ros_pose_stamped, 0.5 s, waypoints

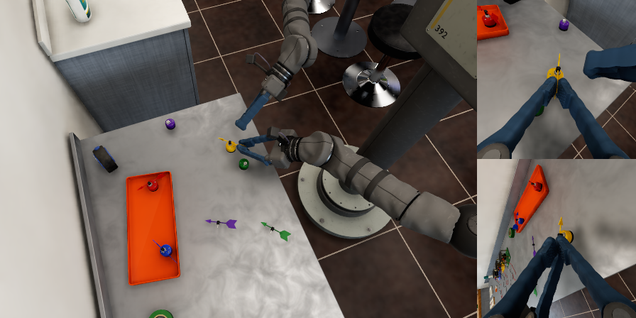R 592 -154 101, 79 23 -56, -34 -60 -72, 0. L 611 -105 61, 54 -64 -55, -76 -65 1, 0. Camera 828 273 884, -21 -38 -90, -89 45 1
right_pose: {position: {x: 0.5918, y: -0.1539, z: 0.1013}, orientation: {x: -0.818, y: 0.336, z: -0.365, w: 0.292}}
right_gripper: {position: 0.0000}
left_pose: {position: {x: 0.6109, y: -0.1050, z: 0.0612}, orientation: {x: 0.800, y: -0.369, z: 0.428, w: 0.203}}
left_gripper: {position: 0.0000}

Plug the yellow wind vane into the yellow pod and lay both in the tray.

right_pose: {position: {x: 0.5995, y: -0.1368, z: 0.0952}, orientation: {x: -0.850, y: 0.145, z: -0.389, w: 0.325}}
right_gripper: {position: 0.0491}
left_pose: {position: {x: 0.7146, y: -0.0536, z: 0.0746}, orientation: {x: 0.831, y: -0.270, z: 0.461, w: 0.152}}
